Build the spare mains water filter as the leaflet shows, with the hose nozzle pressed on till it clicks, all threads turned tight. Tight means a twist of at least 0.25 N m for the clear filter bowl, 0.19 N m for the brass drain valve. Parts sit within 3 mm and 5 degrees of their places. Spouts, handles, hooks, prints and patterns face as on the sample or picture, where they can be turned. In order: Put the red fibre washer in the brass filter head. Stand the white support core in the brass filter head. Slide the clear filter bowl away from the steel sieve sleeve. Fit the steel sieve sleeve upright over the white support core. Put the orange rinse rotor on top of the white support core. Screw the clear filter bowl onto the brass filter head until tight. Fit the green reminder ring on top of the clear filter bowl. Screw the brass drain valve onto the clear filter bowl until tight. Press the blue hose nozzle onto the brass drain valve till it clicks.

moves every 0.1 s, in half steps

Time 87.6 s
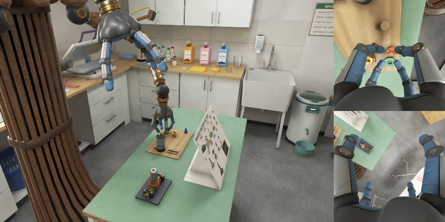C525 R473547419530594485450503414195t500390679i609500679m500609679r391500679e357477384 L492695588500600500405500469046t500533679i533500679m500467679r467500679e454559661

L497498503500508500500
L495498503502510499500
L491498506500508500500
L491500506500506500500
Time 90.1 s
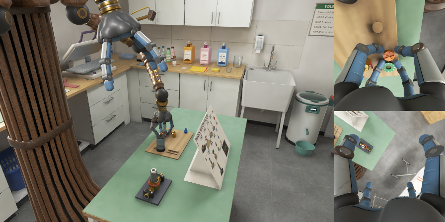C525 R473547419530594485450503414195t500390679i609500679m500609679r391500679e357477384 L491702589500600500403500475046t500533679i533500679m500467679r467500679e450566660

L498498501
hold
Lt500498500i498500500m500503500r503500500
Lt500496500i495500500m500505500r505500500
Lt500496500r505500500
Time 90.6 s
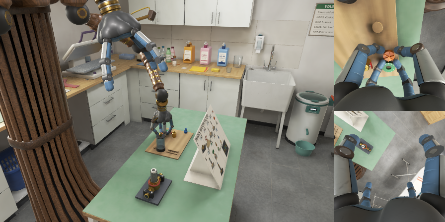C525 R473547419530594485450503414195t500390679i609500679m500609679r391500679e357477384 L491702589500600500403500475041t500530679i531500679m500470679r470500679e450566660

Lt500496500i495500500m500505500r505500500
Lt500496500i495500500m500505500r505500500
Lt500496500i495500500m500505500r505500500
Lt500496500i495500500m500505500r506500500
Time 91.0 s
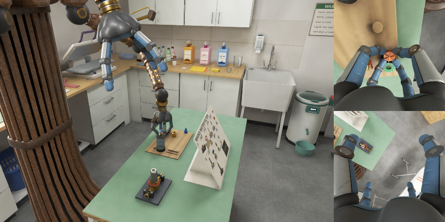C525 R473547419530594485450503414195t500390679i609500679m500609679r391500679e357477384 L491702589500600500403500475033t500526679i526500679m500474680r474500680e450566660

Lt500499499i497500498m500503498r504500498
Lt500494497i490500495m500510495r510500495
Lt500490495i484500491m500516491r516500491
L498494501t500488494i482499491m500517491r518500490
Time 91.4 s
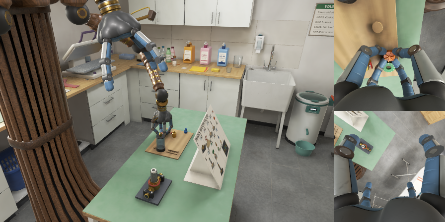C525 R473547419530594485450503414195t500390679i609500679m500609679r391500679e357477384 L491702589500600500403500475030t500525678i525501678m500476678r476500679e450566660

L498476501
L498452501500498500500
L497424497e509458520
L497404488498496501500e514448521
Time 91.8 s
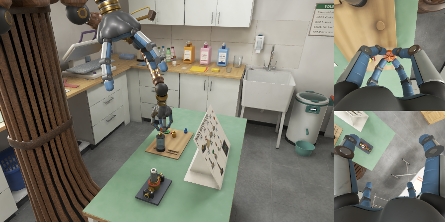C525 R473547419530594485450503414195t500390679i609500679m500609679r391500679e357477384 L491692589500600500403500475029t500525678i525501678m501476678r476500678e451561664

L497398474500496500500e520450511
L495404456500496500500e526462495
L494420431501496502500e535476474
L492440413501494502500e541492452
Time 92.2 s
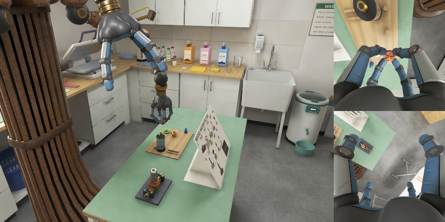C525 R473547419530594485450503414195t500390679i609500679m500609679r391500679e358477384 L490671577500600500404500471029t500525678i525501678m501476678r476500678e455552665

L492462401500494500500e543508435
L490478393500494500500e542520423
L490490393500494500500e538526416
L490494393500494500500e534528410
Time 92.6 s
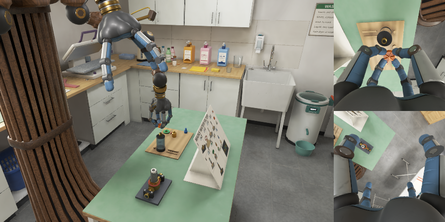C525 R474547419530594485450503414195t500390679i609500679m500609679r391500679e358477384 L489667557500600500406500467029t500525678i525501678m501476678r476500678e464555650

L488496393500494500500e532526409
L488498393498494501500e527524406
L491498395498494499500e523522405
L491498395499494498500e520520402
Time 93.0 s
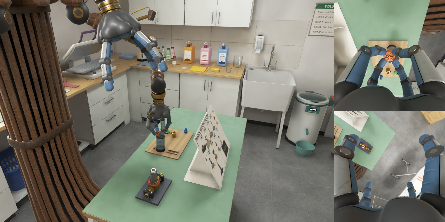C525 R473547419530594485450503414195t500390679i609500679m500609679r391500679e357476384 L487666531500600500408500462029t500525678i525501678m501476678r476500678e470560630

L488496393499494498500m498516492r516501492e517518398
L490494393498494499500e512514397
L491496395498494499500e506512397
L491498397498494499500e502510396
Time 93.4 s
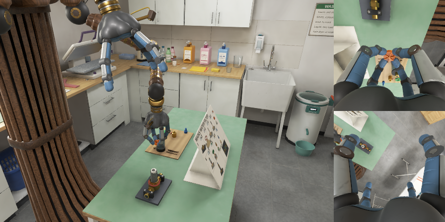C525 R473547419530594485450503414195t500390679i609500679m500609679r391500679e357476384 L485666507499600501410500457029t500525678i525500678m500476678r476500679e472563608

L491498397e499506393
L491496397499496498500e494504392
L491496395499494498500e488502391
L491496395498496499500e483498391
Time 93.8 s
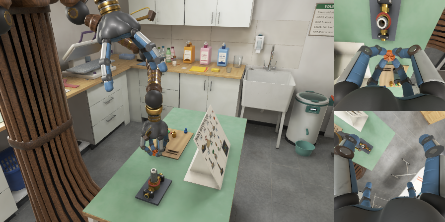C525 R473547419530594485450503414195t500390679i609500679m500609679r391500679e357477384 L483666483500600501411500454029t500525678i525500678m500476678r476500679e471563584

L491498397498496499500e476496393
L491502405498496499500e470496394
L493516436
L498528468
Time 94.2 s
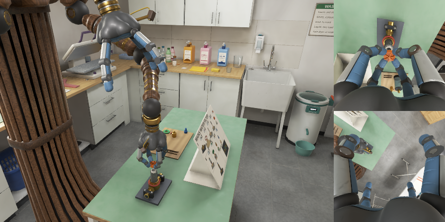C525 R473547418530594485450503414195t500390679i609500679m500609679r391500679e357476384 L482668465499600501412500452029t500525678i525500678m500476678r476500679e466563563

L500522492
hold
hold
hold
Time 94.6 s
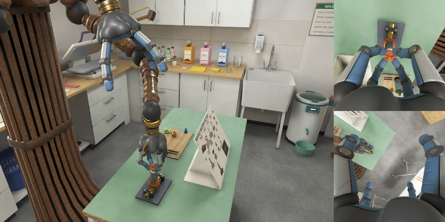C525 R473547419530594485450503414195t500390679i609500679m500609679r391500679e358476384 L482670464500600500412500452029t500525678i525500678m500476678r476500679e464564561

hold
hold
L499500502500496500500
L499504504500488500500
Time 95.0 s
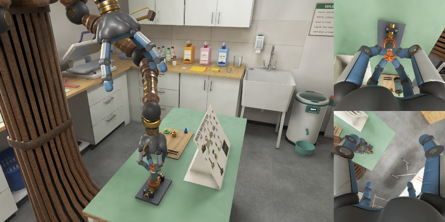C525 R473547419530594485450503414195t500390679i609500679m500609679r391500679e357476384 L482671464500600500413500450029t500525678i525500678m500476678r476500679e464564561

L499508504500486500500
L499508504
L497508505
L497508505
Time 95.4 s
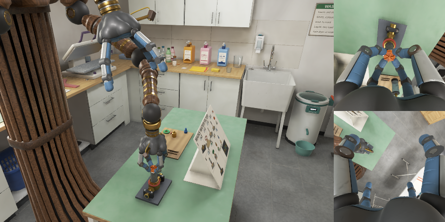C525 R473547419530594485450503414195t500390679i609500679m500609679r391500679e357476384 L482673465500600500416500446029t500525678i525500678m500476678r476500679e463566561

L499508502
L499508502
L499506502
L499502504m500516492r517501491
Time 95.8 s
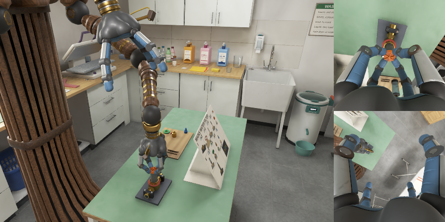C525 R473547419530594485450503414195t500390679i609500679m500609679r391500679e357476384 L482675464500600500416500446029t500525678i525500678m500476678r476500679e462567560

hold
hold
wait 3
L500498506
hold
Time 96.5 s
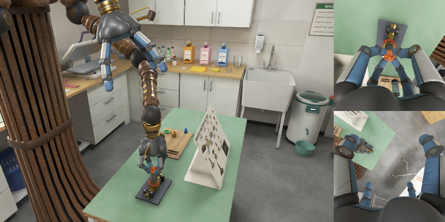C525 R473547419530594485450503414195t500390679i609500679m500609679r391500679e357476384 L482675465500600500416500446029t500525678i525500678m500476678r476500679e462567561

hold
hold
Lt500495497i491499496m500508496r509500496
Lt500501500i499500500m500501500r501500500
Li501500500m500499500r499500500
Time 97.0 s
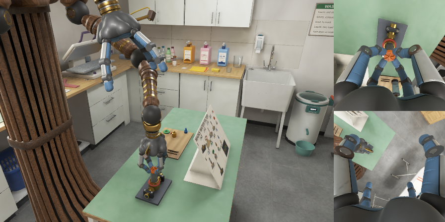C525 R473547419530594485450503414195t500390679i609500679m500609679r391500679e357476384 L482675465500600500416500446030t500525678i525500679m500476678r476500679e462567561

Lt500501500i502500500m500498500r498500500
Lt500502499i502500499m500498499r498500499
Lt500503500i502500500m500498500r498500500
Lt500509500i509500500m500491500r490500500
L499496502t500514501i514500500m500485500r485500500
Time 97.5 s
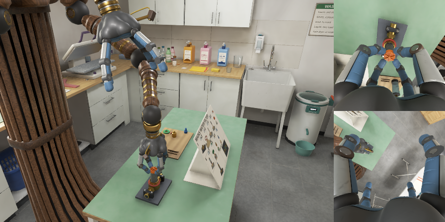C525 R473547419530594485450503414195t500390679i609500679m500609679r391500679e357476384 L482675465500600500416500446039t500530678i529501679m500472678r471500679e462567561

Lt500511501m500487500
hold
hold
hold
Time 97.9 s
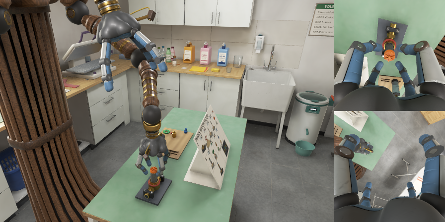C525 R473547419530594485450503414195t500390679i609500679m500609679r391500679e357476384 L482675465500600500416500446063t500541679i541501678m500459679r458500679e462567561

hold
Lm500499500
L497486505
L497466505e512482505
L500456525e522480529
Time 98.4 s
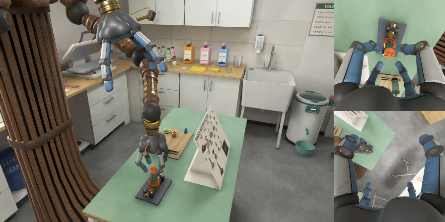C525 R473547419530594485450503414195t500390679i609500679m500609679r391500679e357476384 L482670465500600500416500446064t500541679i542501678m500458679r458500679e464565562

L503458557e528488559
L507470587e529496585
L506490602e521504594
L506502608e514508593
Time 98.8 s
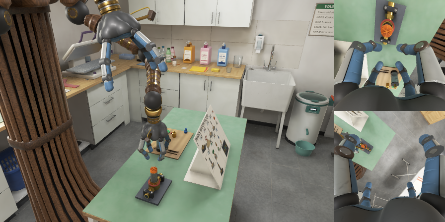C525 R473547419531594485450503414195t500390679i609500679m500609679r391500679e357476384 L484665481501600500416500446064t500541679i542501678m500458679r458500679e470564581

L505506606e508506593
L505506606e504504592
L505506606e501502591
L507506606e497500590
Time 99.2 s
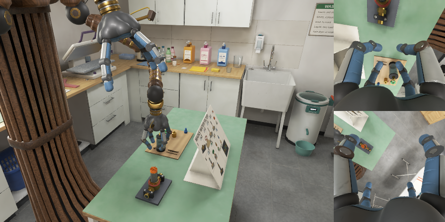C525 R473547419530594485450503414195t500390679i609500679m500609679r391500679e357477384 L485667504500600500416500446064t500541679i542501678m500458679r458500679e472565603

L507506606e492498589
L507506606e490496586
L507506606e486494587
L507504604e483492583
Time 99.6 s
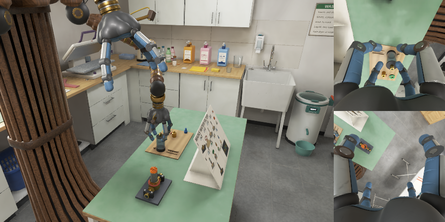C525 R473547419531594485450503414195t500390679i609500679m500609679r391500679e357477384 L487668529500600500416500446064t500541679i542501678m500458679r458500679e469564624

L505504604e480488582
L504504592e483488569
L504504569e486490549
L502502541
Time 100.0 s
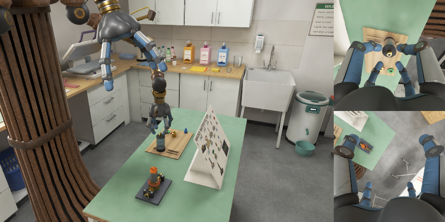C525 R473547419531594485450503414195t500390679i609500679m500609679r391500679e357477384 L488670547500600500416500446064t500541679i542501678m500458679r458500679e465562641

L500500516
hold
hold
hold
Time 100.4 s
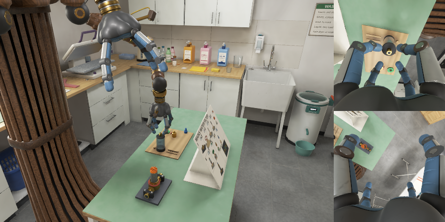C525 R473547419530594485450503414195t500390679i609500679m500609679r391500679e357477384 L489670548500600500416500446064t500541679i542501678m500458679r458500679e464561642

hold
L498514501
L499532498
L499546498
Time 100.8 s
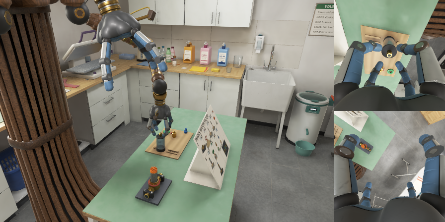C525 R473547419530594485450503414195t500390679i609500679m500609679r391500679e357477384 L489674547500600500416500446064t500541679i542501678m500458679r458500679e464564641

L498550501498500499500e493524483
L499542502
L497528503
L498514501
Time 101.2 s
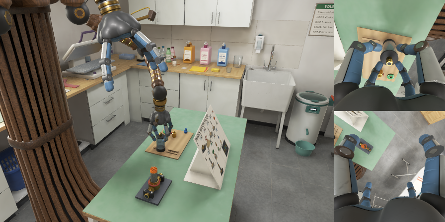C525 R473547419530594485450503414195t500390679i609500679m500609679r391500679e357477384 L489682547500600499416500446064t500541679i542501678m500458679r458500679e462568639

L499502502
L499498502
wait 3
L498498501
hold
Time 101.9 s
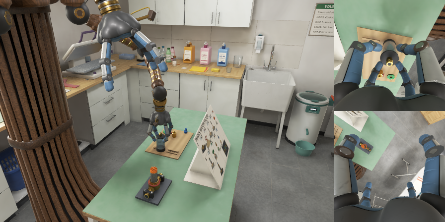C525 R473547419530594485450503414195t500390679i609500679m500609679r391500679e357477384 L489683547500600499416500446064t500541679i542501678m500458679r458500679e462568639

L498498501
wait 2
Lt500494499i496499500m500504500r504500500
hold
Lt500495500m500504500r504500500
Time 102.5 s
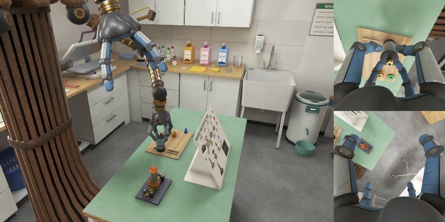C525 R473547419530594485450503414195t500390679i609500679m500609679r391500679e357477384 L489683547500600499416500446057t500537678i539500678m500460679r461500679e462568639

Lt500496500i496500500m500504500r505500500
Lt500496500i496500500m500504500
Lt500501500i496500500m500504500r505500500
Li496500500m499500500r500499500
Lt500499500i499500500m500501500r502500500
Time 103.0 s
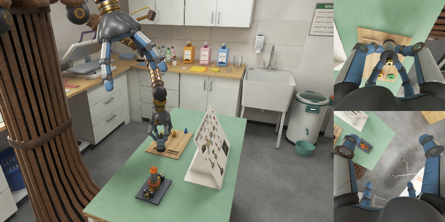C525 R473547419530594485450503414195t500390679i609500679m500609679r391500679e357477384 L489683547500600499416500446053t500536679i535500679m500464679r464500679e462568639

L498500501t500492497i492500496m500509496r509500496
Lt500487495i485500493m500517493r517500492
Lt500485494i480500491m500521491r522500490
hold
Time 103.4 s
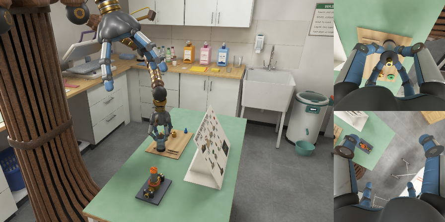C525 R473547419530594485450503414195t500390679i609500679m500609679r391500679e357477384 L489683547500600499416500446048t500533678i533500678m501465678r466500678e462568638

L498486501t500487494m499520491r520500491
L498464501500498500500
L498438492500492500500e515474502
L497416480500488500500e521468494
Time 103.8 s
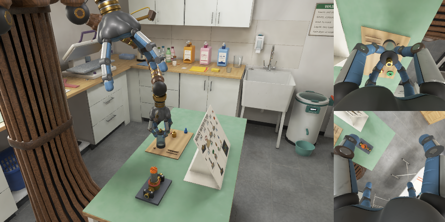C525 R473547419530594485450503414195t500390679i609500679m500609679r391500679e357477384 L489676546500600499417500444047t500532678i533500678m501465678r466500678e463565640

L494408462500484500500e524472481
L493414442500482500500e525482462
L492430423500480500500e527492439
L491448409501476502500e527500421
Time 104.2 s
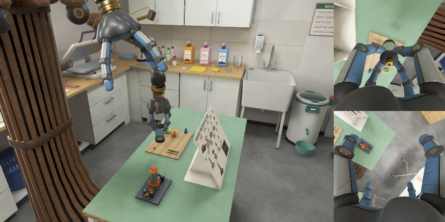C525 R473547419530594485450503414195t500390679i609500679m500609679r391500679e357477384 L488658534501600499426500433047t500532678i533500678m501465678r466500678e468561634

L490464401500476500500e523508407
L489476397500476500500e520510402
L489480397500474500500e515510399
L490480399499474498500e510506398
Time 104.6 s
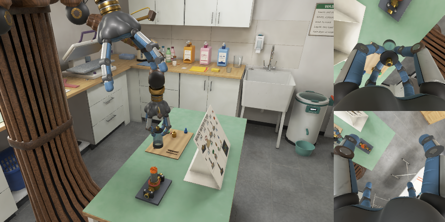C525 R473547419530594485450503414195t500390679i609500679m500609679r391500679e357477384 L486651509500600500442500418047t500532678i533500678m501465678r466500678e472562614

L490478399499476498500e506502397
L490480399498476499500e502500396
L490480399498476499500e498496397
L490480399498478499500t500487494i481499491m498520491r519501491e493496394
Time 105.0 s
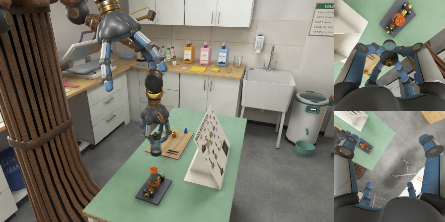C525 R473547419530594485450503414195t500390679i609500679m500609679r391500679e357476384 L484648489500600500456500410047t500532678i533500678m501465678r466500678e473562591

L490480399498482499500e490490393
L490482399498484499500e486484392
L493494419498486499500
L495516452498492499500
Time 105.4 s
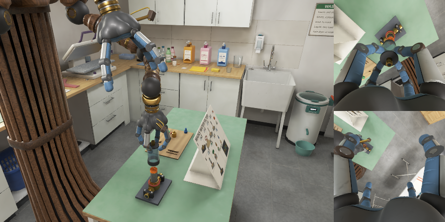C525 R473547418530594485450503414195t500390679i609500679m500609679r391500679e357476384 L482646466500600501469501405047t500532678i533500678m500465678r466500678e470560570

L497522482498496499500
L500510500
hold
hold
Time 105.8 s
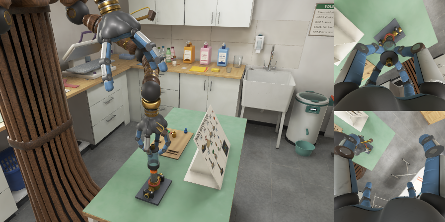C525 R473547419530594485450503414195t500390679i609500679m500609679r391500679e358476384 L483648464500600500470500404047t500532678i533500678m500465678r466500678e468561567

L499498502
L498508501
L498526501
L496544501
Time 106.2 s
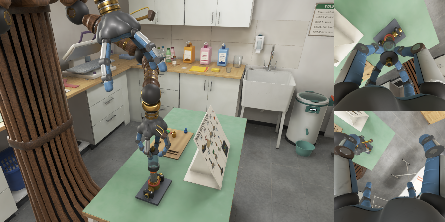C525 R473547419530594485450503414195t500390679i609500679m500609679r391500679e357476384 L482653464500600500470500405047t500532678i533500678m500465678r466500678e467562566

L499552502e485516481
L500556506499500498500e486514479
L499556504
L497548503
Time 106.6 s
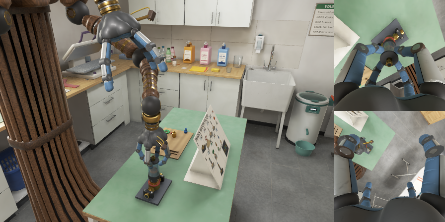C525 R473547419530594485450503414195t500390679i609500679m500609679r391500679e357476384 L482664464500600500470500405047t500532678i533500678m500465678r466500678e464567564

L499530502
L499518504
L497514505
L499508504
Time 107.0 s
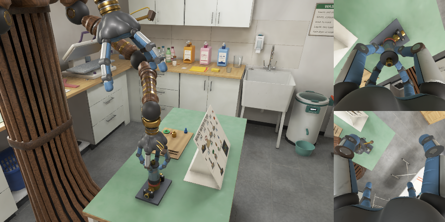C525 R473547419530594485450503414195t500390679i609500679m500609679r391500679e357476384 L482670464500600500470500405047t500532678i533500678m500465678r466500678e462569563

Li482499492m499520491r519500492
hold
hold
L499500502500528500500
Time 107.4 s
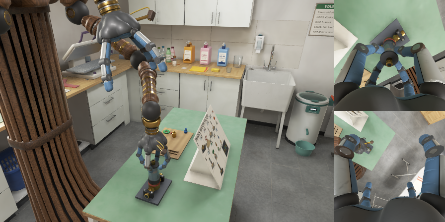C525 R473547419530594485450503414195t500390679i609500679m500609679r391500679e357476384 L482670464500600500470500405047t500532678i533499678m500465678r466500678e462569563

L499500502500560500500e505486486
L499500504500580500500e510474485
L499500504500590500500e510472485
L499500504500594500500
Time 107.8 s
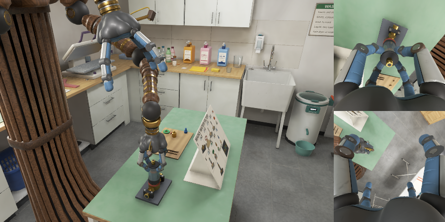C525 R473547419530594485450503414195t500390679i609500679m500609679r391500679e358476384 L482670464500600500419500441047t500533678i533499678m499465678r466500678e464565562

L499500504499596498500e505482486
L499500504500596500500
L499500504500596500500e502486485
L499500504500596500500
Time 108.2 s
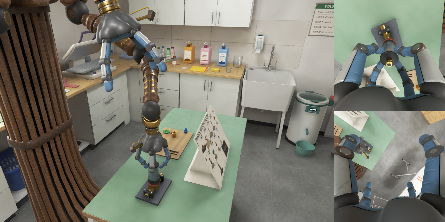C525 R473547419530594485450503414195t500390679i609500679m500609679r391500679e358476384 L482670464500600500400500500047t500532678i533499678m500465678r466500678e466561561

L501500504500596500500e502484485
L501500504500596500500t500486494i483500493m501520491r520499491
L501500504500596500500
L501500504500596500500e499490488
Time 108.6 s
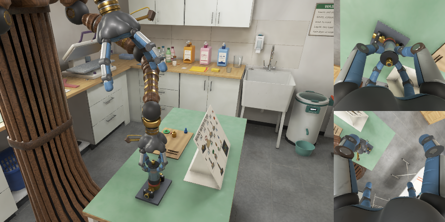C525 R473547419530594485450503414195t500390679i609500679m500609679r391500679e358476384 L482670464499600500425500566047t500533678i533500678m500466678r466500678e467559560

L501500504499596498500
L501500504499596498500e498490486
L501500504500596500500
L501500504500596500500e498492484
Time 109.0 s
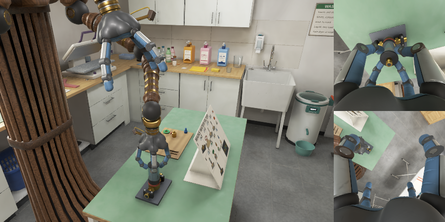C525 R473547419530594485450503414195t500390679i609500679m500609679r391500679e358476384 L482670464499600500496500600047t500532678i533500678m501465678r466500678e467556559

L501500504500596500500
L501500502500596500500e497490482
L501500502500596500500
L501500502499596498500
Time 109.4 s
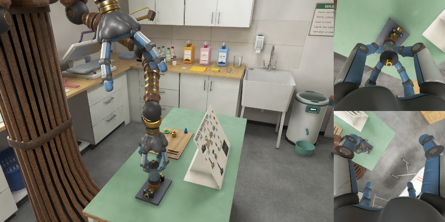C525 R473547419530594485450503414195t500390679i609500679m500609679r391500679e358476384 L482670464499600501556500583047t500532678i534500678m501465678r466499678e468553557

L501500502499596498500e496496486
L501500502500596500500
L501500502500596500500e494496487
L501500502500594500500
